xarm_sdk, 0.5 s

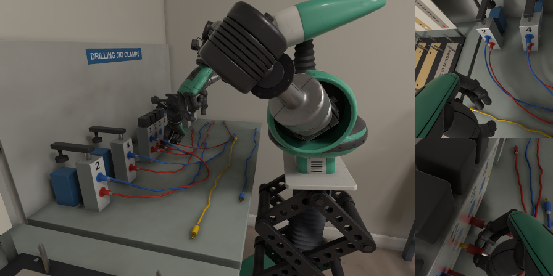R 563 -95 908, 37 26 -89, -3 -96 -29, 7, tips 15 35 124, 23 58 125, 7 57 126, -11 43 56, -22 42 51. L 342 142 1127, -15 -23 -96, -69 -67 27, 25, tips 15 -27 124, 24 -66 125, 6 -67 125, -10 -40 66, -22 -39 60. Base. Camera 138 804 1310, 24 -91 -35, -97 -25 0
right.set_servo_cartesian([563.5, -95.2, 908.3, -161.7, -20.2, -8.1])
right.set_gripper_position(62)
right.move_thumb(15.2, 35.3, 124.2)
right.move_index(23.4, 57.9, 125.4)
right.move_middle(6.5, 56.7, 125.8)
right.move_ring(-10.6, 42.6, 55.9)
right.move_little(-21.9, 41.6, 51.0)
left.set_servo_cartesian([341.8, 142.0, 1126.6, 164.4, -3.6, -45.1])
left.set_gripper_position(218)
left.move_thumb(15.3, -27.0, 124.2)
left.move_index(23.7, -66.2, 125.0)
left.move_middle(6.4, -67.0, 124.9)
left.move_ring(-9.9, -40.4, 66.2)
left.move_little(-21.7, -39.4, 59.7)
base.move(0.0, 0.0, 0.0)

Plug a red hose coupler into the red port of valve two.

right.set_servo_cartesian([572.8, -95.3, 914.0, -163.2, -13.0, -6.3])
right.set_gripper_position(0)
right.move_thumb(18.3, 63.4, 112.2)
right.move_index(20.9, 43.9, 119.7)
right.move_middle(5.0, 42.7, 118.6)
right.move_ring(-10.8, 42.9, 55.6)
right.move_little(-21.3, 41.0, 51.9)
left.set_servo_cartesian([342.1, 142.0, 1126.5, 164.4, -3.6, -45.1])
left.set_gripper_position(216)
left.move_thumb(15.3, -27.1, 124.2)
left.move_index(23.8, -67.0, 125.1)
left.move_little(-21.6, -39.4, 59.8)
base.move(-0.1, 0.0, 0.0)
